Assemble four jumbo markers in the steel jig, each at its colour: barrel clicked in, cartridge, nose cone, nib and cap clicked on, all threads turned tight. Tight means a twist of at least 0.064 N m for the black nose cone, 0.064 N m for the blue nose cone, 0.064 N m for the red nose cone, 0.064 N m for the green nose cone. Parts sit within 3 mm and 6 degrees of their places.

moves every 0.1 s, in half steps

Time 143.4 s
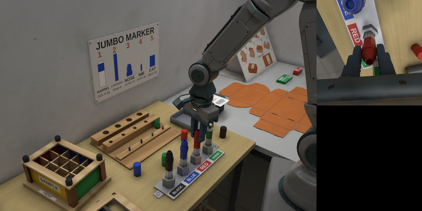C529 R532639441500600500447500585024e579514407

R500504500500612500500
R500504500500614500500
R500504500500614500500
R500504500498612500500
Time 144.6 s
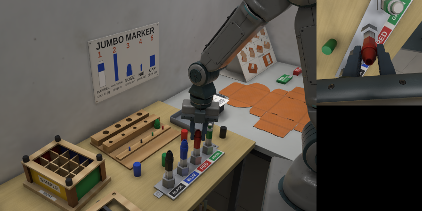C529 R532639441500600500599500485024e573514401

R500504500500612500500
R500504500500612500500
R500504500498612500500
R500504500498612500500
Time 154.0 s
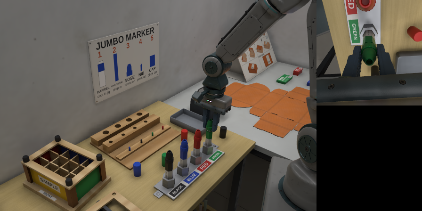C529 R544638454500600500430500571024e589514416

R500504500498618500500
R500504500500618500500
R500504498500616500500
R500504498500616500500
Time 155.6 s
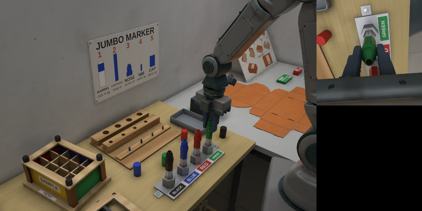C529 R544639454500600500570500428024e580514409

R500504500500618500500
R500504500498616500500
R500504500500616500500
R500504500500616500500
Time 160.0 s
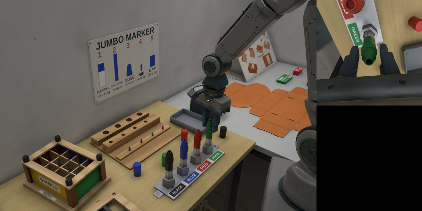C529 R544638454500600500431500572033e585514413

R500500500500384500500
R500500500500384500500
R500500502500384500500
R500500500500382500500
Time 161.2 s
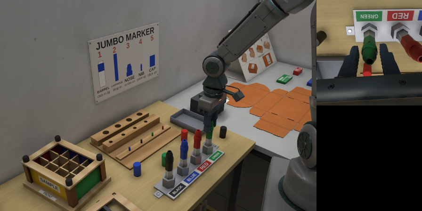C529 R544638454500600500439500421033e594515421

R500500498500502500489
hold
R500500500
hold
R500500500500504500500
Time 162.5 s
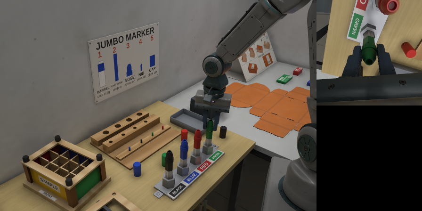C529 R544638454500600500404500529024e589514417

R500504500500618500500
R500504500500616500500
R500504500500616500500
R500504500500618500500
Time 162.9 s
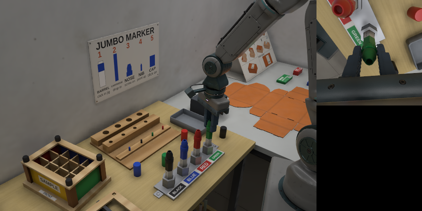C529 R544639454500600500465500594024e587514414

R500504500498618500500
R500504500498618500500
R498504500500618500500
R498504500500618500500
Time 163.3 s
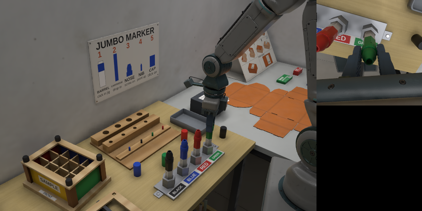C529 R544639454500600500546500589024e584514412

R500504500500618500500
R500504500500618502500
R500504500500618500500
R500504500500618500500
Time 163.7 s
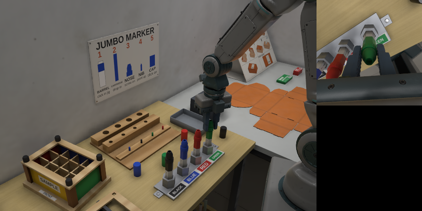C529 R544639454500600500596500526024e582514410

R500504500500616500500
R500504500500616502500
R500504500500618500500
R500504500500618500500
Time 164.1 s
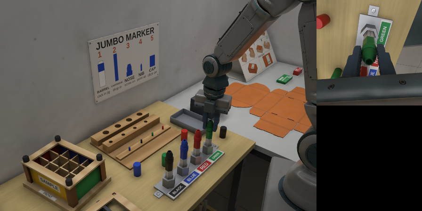C529 R544639454500600500585500447024e580514408

R500504500500618500500
R500504500500618502500
R500504500500618502500e492502499
R500504500500618500500
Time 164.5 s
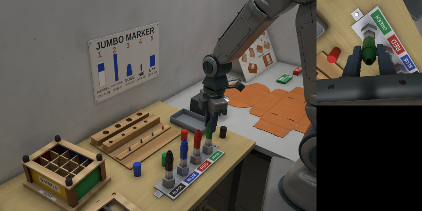C529 R544639454500600500519500402024e578514407

R500504500498618500500
R500504500500614500500
R500504500500594500500
R500504500500572500500
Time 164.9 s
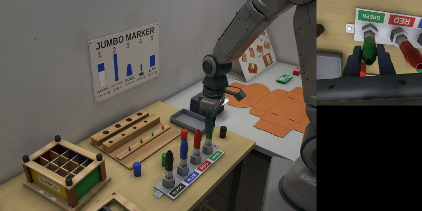C529 R544639454500600500446500416024e575514405

R500504500500560500500
R500504500500556500500
R500504500500540500500e483504487
R500504500500520500500
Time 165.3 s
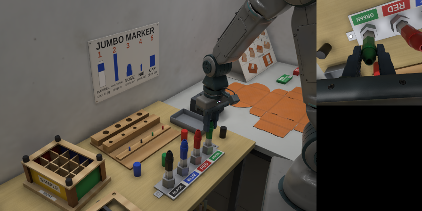C529 R544639454500600500419500442024e573514404

hold
hold
R500504500500498500509
hold
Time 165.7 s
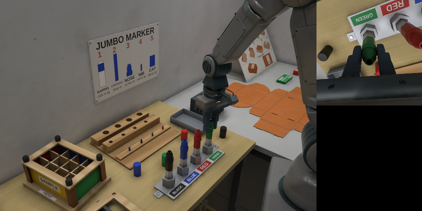C529 R544639454500600500417500444024e573515403

hold
hold
R500498500500490500500
R500498500500450500500
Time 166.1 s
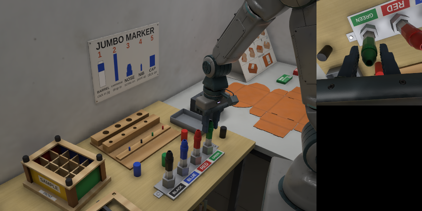C529 R544639454500600500419500442033e572515403

R500498500500408500500
R500498500500388500500
R500496500500384500500
R500498500500382500500
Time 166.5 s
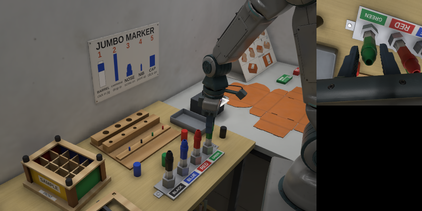C529 R544639454500600500476500403033e575514405

R500500500500382500500
R500500500500384500500
R500500502500384500500
R500500500500384500500
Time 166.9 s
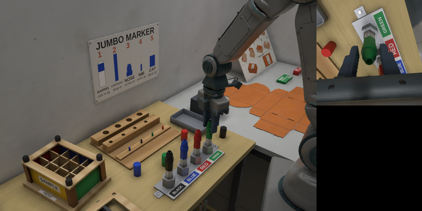C529 R544639454500600500555500417033e578514407

R500500500500382500500
R500500500500382500500
R500500500500382500500
R500500500500384500500
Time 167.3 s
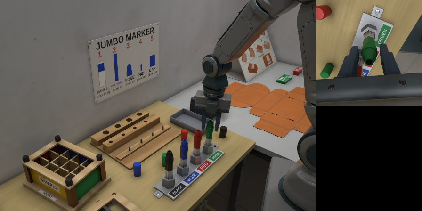C529 R544639454500600500599500484033e580514409

R500500500502384500500
R500500500502384500500
R500500500500382500500
R500500500500382500500
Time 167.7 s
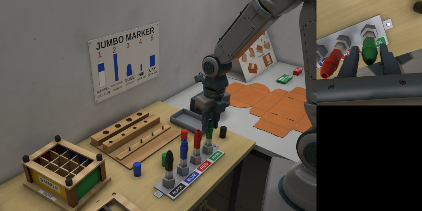C529 R544639454500600500579500562033e582514410

R500500500500384500500
R500500500500384500500
R500500500500384500500
R500500500502382500500
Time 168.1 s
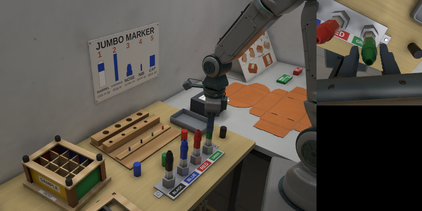C529 R544639454500600500519500598033e584514412

R500500500502382500500
R500500500500384500500
R500500500500384498500
R500500500500384500500
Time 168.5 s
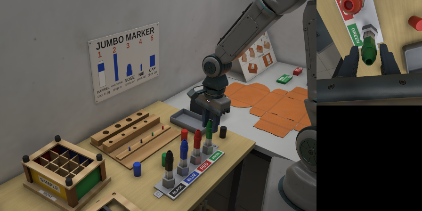C529 R544639454500600500432500574033e585514414

R500500500502382500500e517502515
R502500500500382500500
R502500500500384500500
R500500500500384500500
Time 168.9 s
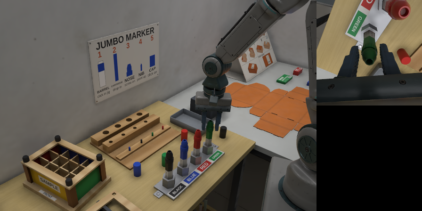C529 R544639454500600500400500500033e589514417

R500500500502384500500
R500500500500382500500
R500500500500394500500e528506528
R500500500500434500500
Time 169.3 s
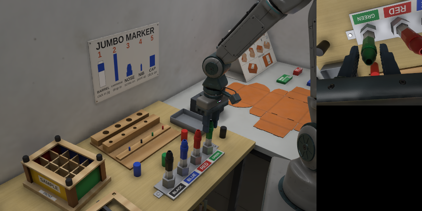C529 R544639454500600500431500428033e592515420

R500500502
R498500498500496500500
hold
R500500500500500500488
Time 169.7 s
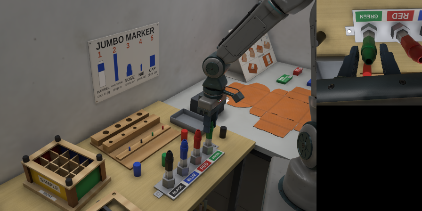C529 R544639454500600500439500421033e594515421

hold
R500500500
hold
R500500500500510500500
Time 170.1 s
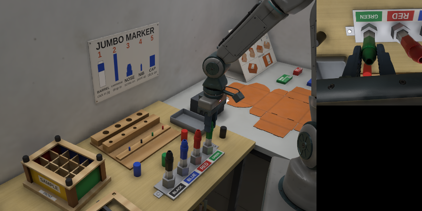C529 R544639454500600500439500421024e594515421

R500502500500548500500e502502504
R500502500500588500500
R500504500500610502500
R500504500500614500500
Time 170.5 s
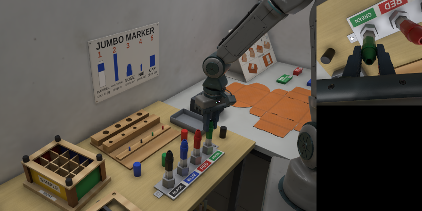C529 R544639454500600500408500460024e593515420

R500504500498612500500
R500504500498612500500
R500504500500614500500
R500504500500614500500
